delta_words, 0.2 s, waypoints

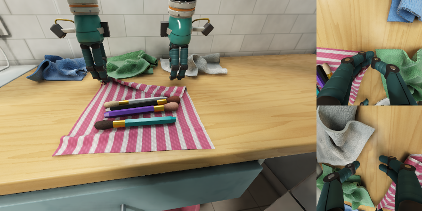R 49 148 408, -2 97 24, 11 24 -96, 44, tips 0 -31 145, 12 30 146, -12 30 146. L -158 152 363, 1 100 2, -8 -2 100, 0, tips 0 2 145, 12 3 144, -12 -6 147. Base. Head -11 35. Camera 1059, 0 57 82, 100 0 0

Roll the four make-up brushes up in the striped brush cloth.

R up 6 near 2 close 10t500504499i500498500m500498500 L right 0t500476484i500513492m500523487 B500500500
